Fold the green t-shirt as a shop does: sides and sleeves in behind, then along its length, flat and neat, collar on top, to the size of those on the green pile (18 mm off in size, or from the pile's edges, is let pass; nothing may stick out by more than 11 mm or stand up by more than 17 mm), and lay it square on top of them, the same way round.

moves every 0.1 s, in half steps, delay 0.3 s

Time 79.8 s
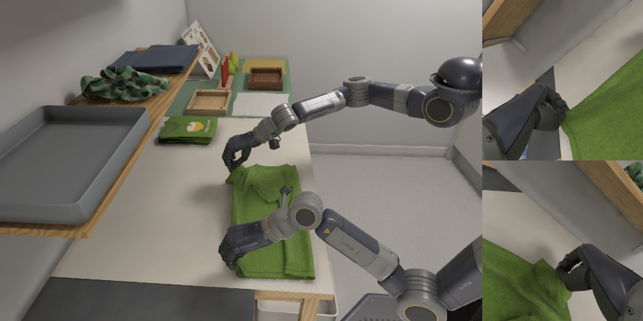C535 R493659462477597501403477502000t515551620i523555626m505556626r488548621l473550609e599611501 L496668379477597501597523496000t511451621i522445625m505440626r488449622l473446609e595661345

R472508500500486494500 L490502500500500492500
R472508498500486494500 L492502500500500492500
R474510498502488494500 L490504498500500494500
R476514500502490494500 L490506498500500494500
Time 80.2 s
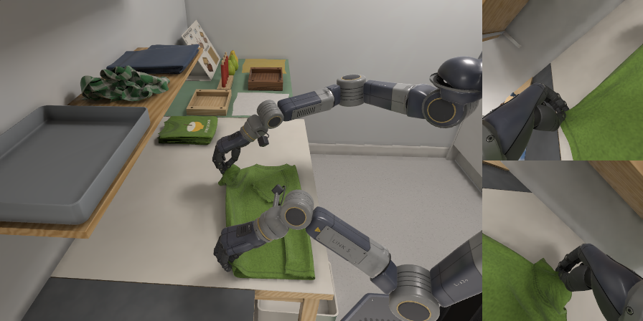C535 R486661462483599499402483491000t515551620i523555626m505557626r488548621l473550609e593609497 L494669379483599501599517496000t511451621i522445625m505440626r488449622l473446609e591659346

R476516500502492494500 L490506500500500494500
R476518498502492494500 L490506500500500494500
R476520498502492494500 L490506498500500494500
R478522498502492494500 L492508498500500494500
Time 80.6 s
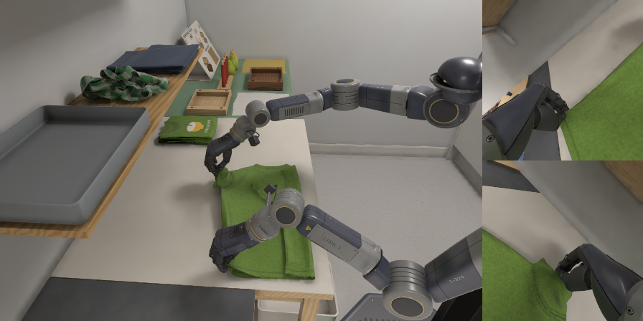C535 R480664462489599498402488482000t515551620i523554626m505557626r488548621l473550609e586610491 L491670379489599500599511495000t511451621i522445625m505440626r488449622l473446609e587657347

R480520498502492496500 L492508498500500496500
R486518498502494496500 L494506498500500496500
R490514498502496498500 L496506498500500496500
R494508498502496498500 L496502498
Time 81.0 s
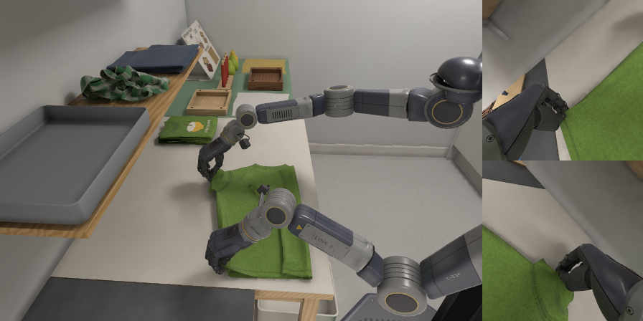C535 R474668462494600498403494476000t514551620i523554626m505557626r488548621l473550609e580612483 L489672379494600500600506495000t511451621i522445625m505440627r488449622l473446609e584654348

R498504498
R502498498
hold
hold
